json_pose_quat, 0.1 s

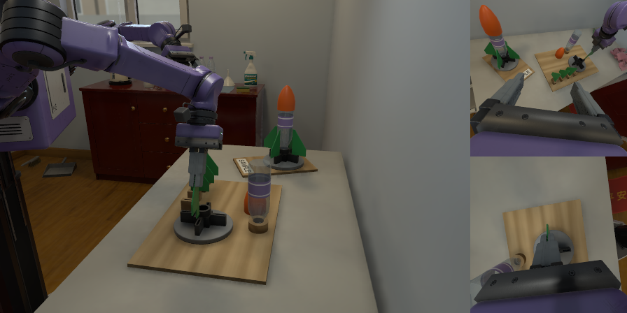R 484 -385 153, -15 -38 -91, -94 35 0, 2. L 516 82 309, 41 -68 -61, -81 -58 10, 94. Base. Camera 437 -1103 486, 17 92 -36, 98 -18 0
{"right": {"position": [0.484, -0.385, 0.153], "rotation": [0.175, 0.557, -0.803, 0.118], "gripper": 0.002}, "left": {"position": [0.516, 0.082, 0.309], "rotation": [0.242, 0.806, -0.391, 0.372], "gripper": 0.094}, "base": [0.000, 0.000, 0.000]}

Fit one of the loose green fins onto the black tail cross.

{"right": {"position": [0.484, -0.385, 0.145], "rotation": [0.172, 0.555, -0.805, 0.119], "gripper": 0.000}, "left": {"position": [0.516, 0.081, 0.310]}}
